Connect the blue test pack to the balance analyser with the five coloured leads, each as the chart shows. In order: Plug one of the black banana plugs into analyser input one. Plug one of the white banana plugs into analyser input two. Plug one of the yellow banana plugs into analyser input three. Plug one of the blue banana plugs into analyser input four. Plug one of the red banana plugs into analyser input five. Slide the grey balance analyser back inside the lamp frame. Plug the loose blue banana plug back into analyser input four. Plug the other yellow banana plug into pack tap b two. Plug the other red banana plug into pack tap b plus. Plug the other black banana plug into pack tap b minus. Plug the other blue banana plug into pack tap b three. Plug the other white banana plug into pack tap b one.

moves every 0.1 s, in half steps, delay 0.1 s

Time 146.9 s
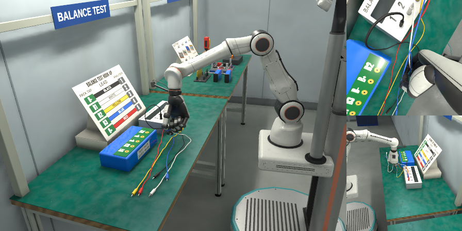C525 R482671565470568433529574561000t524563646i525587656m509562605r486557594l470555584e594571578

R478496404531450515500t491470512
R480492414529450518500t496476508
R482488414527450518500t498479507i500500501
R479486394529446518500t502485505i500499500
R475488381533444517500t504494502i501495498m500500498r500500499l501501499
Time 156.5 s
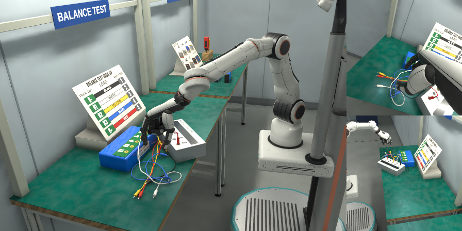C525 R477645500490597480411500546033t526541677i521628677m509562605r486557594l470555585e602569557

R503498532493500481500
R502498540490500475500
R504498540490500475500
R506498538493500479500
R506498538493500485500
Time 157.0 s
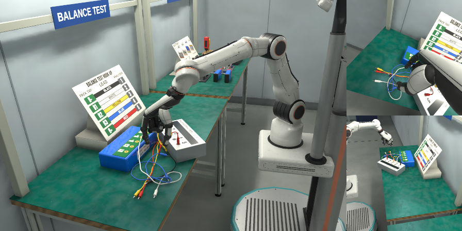C525 R479645508507596473413519546033t526541677i521628677m509562605r486557594l470555585e598570560

R506498538496500490500
R508498535
R507498521
hold
hold
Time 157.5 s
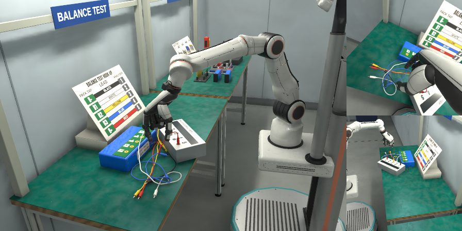C525 R480645515513595471414525545033t526541677i521628677m509562605r486557594l470555585e599570562

hold
hold
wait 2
Rt500497501i501503500m500500502
Rt499477503i502519495m498507518r499500508l500500502
Rt496446498i504534487m496540547r497515539l500500522
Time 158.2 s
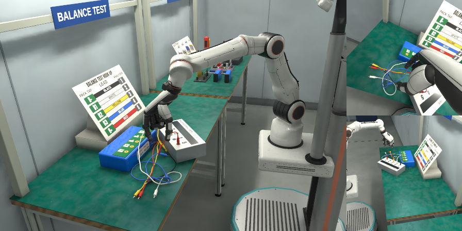C525 R480645515513595471414525545043t526534678i522634677m509563611r486557596l470555585e598570562

Rt495424481i506542478m496586548r495563563l495529557
Rt497435474i506535477m498608522r496616542l488589553
Rt498462477m500581496r498604510l485617510
R502496502t500485487i502511491m501539489r502560487l490591472
Rt500495494m501513494r502519491l498539471
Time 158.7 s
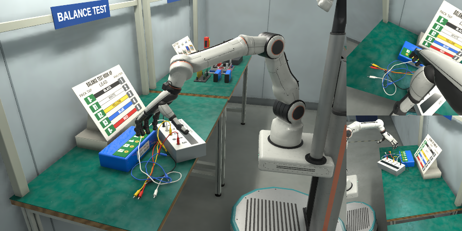C525 R480645515512595471414525545137t521450653i529682649m505681651r481676649l455669628e598570562

Rt500497496r501510494l500510487
R502490502t500509508i500494506m500495506r500499504l504490511
R500474500t499511510i500488512m500488512r500490511l503491511
R500456502500502500500t500510509i500488512m500487512r500488512l503492509
R501444506500504500500t500506505i500488511m500488511r500488511l502496504
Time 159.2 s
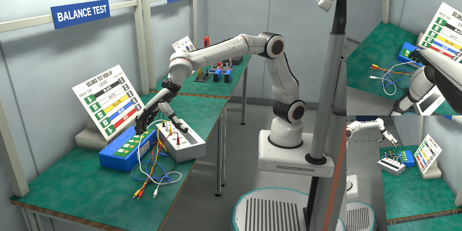C525 R480640515513595471415525546137t521458660i529674658m506674660r483674656l459667630e598570562

R502444510499510496500i500495505m500495505r500495504l501495504
R507448515497518494500i500495504m500495504r500496504l500497503
R509460521495524493500t500502500i501497502m500497502
R512470524494526491500t500502500i500497502
R510482527494528491500t500502500
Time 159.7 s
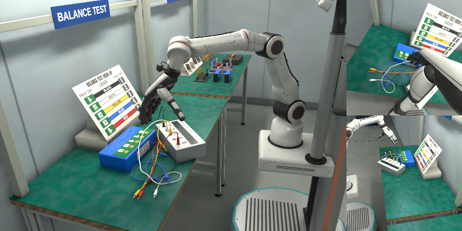C525 R481628519512593466426531559137t522464663i530666665m506666667r483667662l460663634e598570563

R511488529494532491500
R513494530496536488500t500505503i500498501m500498501
R513498532496538488500t500501501i500501500m500501500
R514504534496542488500t500505502i500498501m500499500
R516506536496542488500t500501500i500501500m500501500
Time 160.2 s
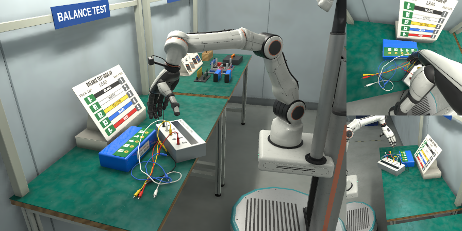C525 R484627526506590458454540579137t521467665i530665666m506666667r483667662l460663634e596570564

R516508536498544490500
R516508536498544490500
R518508538498544490500
R518508538500544490500
R518508536500544490500
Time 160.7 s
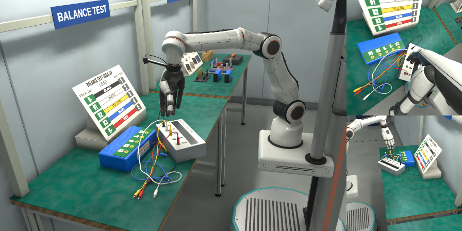C525 R487629536495589455494545589137t521468665i530666666m506666667r483667662l460663634e596570565

R518508536501544492500
R520506535503544491500
R520504533503544491500
R520506533503544491500
R522506535505544491500
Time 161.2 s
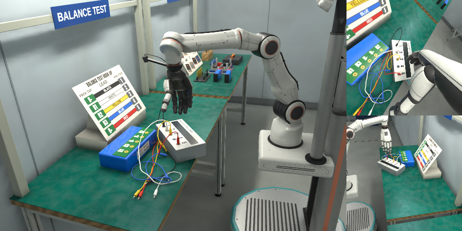C525 R491631545483590460535543583137t521468665i530666666m506666667r483667662l460663634e595571567

R524504533505544491500
R523504531505546491500
R523504531507544493500
R523502529507542493500
R523502527507540493500
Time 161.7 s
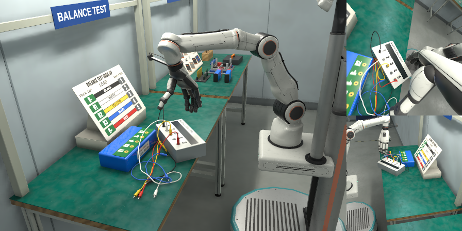C525 R496632554474593473568537563137t521468665i530666666m506666667r483667662l460663634e594571568

R520502525507536493500
R520502521505532493500
R519500519505530495500
R519500517505528495500
R516498514505524495500
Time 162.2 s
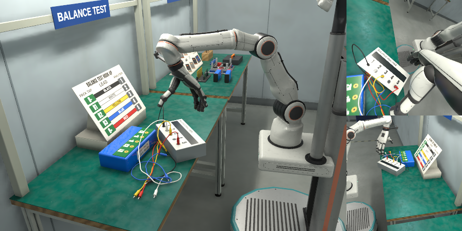C525 R501633560473595486586530540137t521468665i530666666m506666667r483667662l460663634e593571569

R512498510504518497500
hold
hold
hold
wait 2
R507520503502500498500
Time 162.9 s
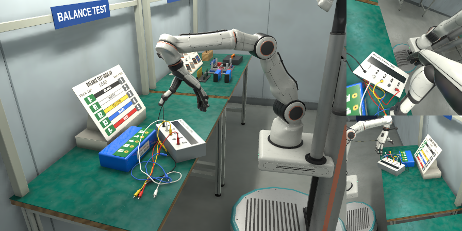C525 R502633561473596490590529534137t521468665i530666666m506666667r483667662l460663634e593571569

R511540504501500496500
R509548505503498493500
R505546503503498491500
R502552502503500491500
R502556502503500491500
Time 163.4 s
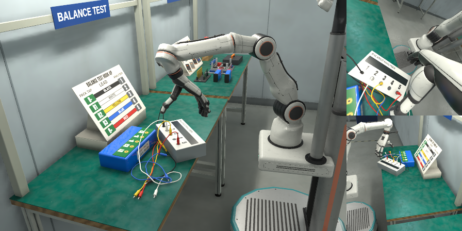C525 R504644561479597492591523535137t521468665i530666666m506666667r483667662l460663634e590573569

R502558502503500491500
R502556502505500491500
R502550500505500491500
R502548500503500491500
R502544502501500492500
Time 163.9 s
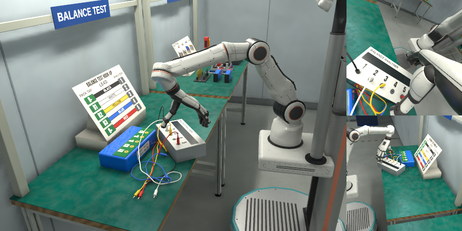C525 R504660561487599496593513535137t521468665i530666666m506666667r483667662l460663634e583578567

R502538502501500494500
R502532502501500496500
R502528502501500496500
R502526502501500496500
R500524502501500496500
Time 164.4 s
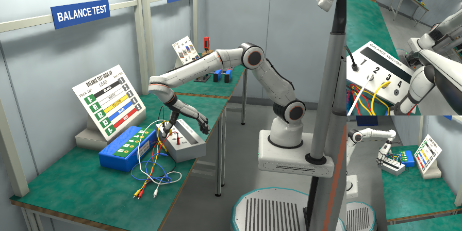C525 R504670562493600497593507535137t521468665i530666666m506666667r483667662l460663634e578582566

R500524502501500496500
R502524502502500498500
R502522500502500498500
R502522500502500498500
R500520502502500498500
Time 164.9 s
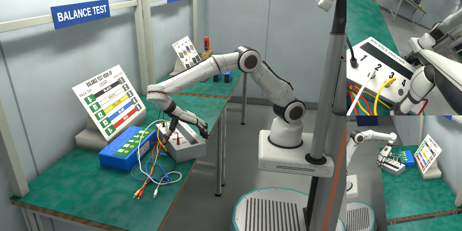C525 R504677561497600499594503535137t521468665i530666666m506666667r483667662l460663634e574585565

R502518502501500496500
R502514502
R502512502
R504512501500500498500
R504512501
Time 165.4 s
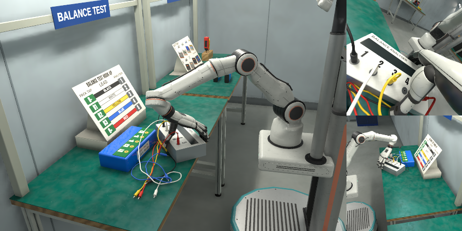C525 R504681561498600500594502535137t521468665i530666666m506666667r483667662l460663634e572587564

hold
hold
R507508503
hold
R507506503i500496502m500497502r500496503l500496503
R504500501i500491506m500491506r500490507l500491507
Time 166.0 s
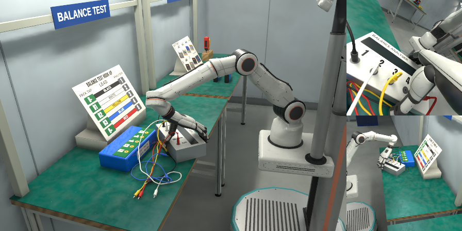C525 R503682561498600499593502535137t521468665i529665666m506665668r483666663l460662635e572587564

R502492500i500488508m500488508r500486508l500488509
R502488500i500489508m500488508r499486507l500489508
R500486500502500498500i500495503m500488505r499487504l500490507
Ri500499499m500487502r500489502
Rt500504502i500490504m500499500r500497501l500499500
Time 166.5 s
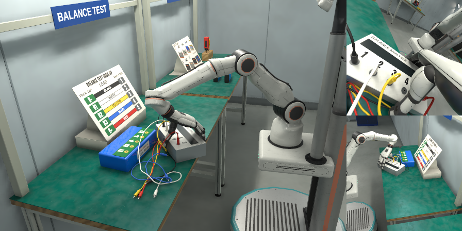C525 R504680561499600500594501535137t521468665i530657673m506647678r482646672l460647646e572587564

R498496500t500506503i500491504l500501499
Rt500507503i500491504m500502500r500499500l500502499
Rt500505502i500489504r500499500
Ri500488504m500499500
Rr500498501l501498501
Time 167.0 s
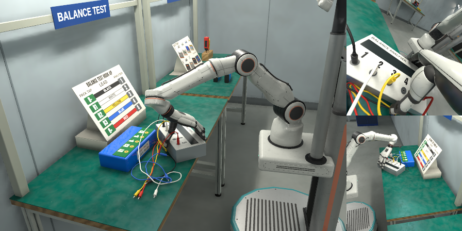C525 R503679561500600500594500535137t522473667i530656673m506648677r482647673l460649645e572587564

hold
hold
Rr500498500l500501500
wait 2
R502496512l500498501
R505496521
R505496530i500491503r501497501
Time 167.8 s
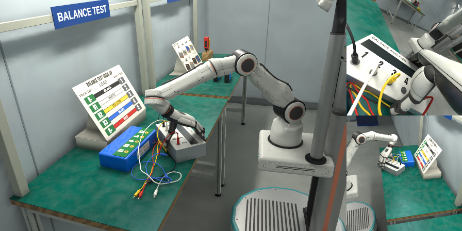C525 R503679562500600500594500535137t520472667i529655674m506648677r482646672l460647646e572587565

R502500536t502503501i501495502m500501500r500499500l500499501
R502500540500498500500t505503501i501495502l500499501
R503502544i501496502
R506502548500500500500i501496502r500501500
R506502552t508507504i501496502m500499500
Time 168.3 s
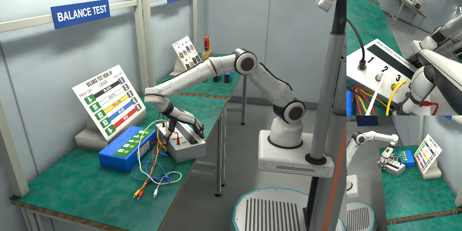C525 R503679569500600500592500538137t513468664i529650676m506649677r482644673l461643648e572586567

R507502556500502500500t509510505
R508504563500500500500t511512506i500494501r500499500
R509506567500500498500t512514507i500494502
R511506571500498498500t513515507i501495501m500499500
R512508577500498500500t515516508i501496501
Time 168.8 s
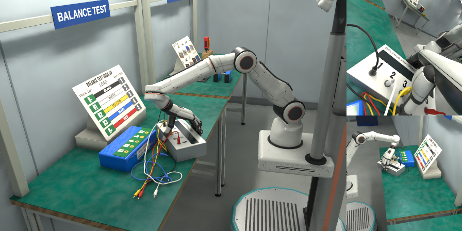C525 R501678578500600500590500544137t506464662i529648677m506648677r482644673l461642649e573585570

R513508579500498500500t515512507i501498501m500500501r500501500
R513508579500496498500m500501500
R510508575499494496500i502495502
R510510575497494496500t515511507i502493503
R510512577497494496500
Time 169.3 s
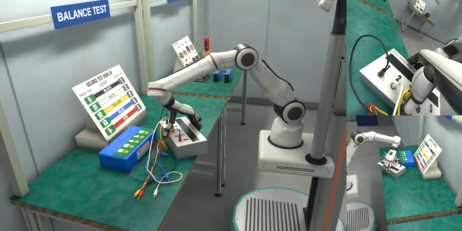C525 R502677590499600502585500553137t506462661i527654674m506648677r482645673l461642649e576582573

R511512579497494496500
R512516573495492497500
R514518563497490494500
R517518556501490494500
R517516558501488496500
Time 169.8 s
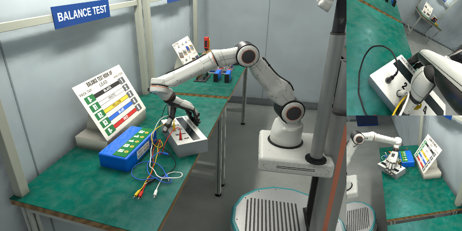C525 R501677600498600499579502561137t514460661i525656674m506649677r482645673l461642649e578580577

R517518558501486496500
R516518546
hold
R512518535503496493500
R511518533
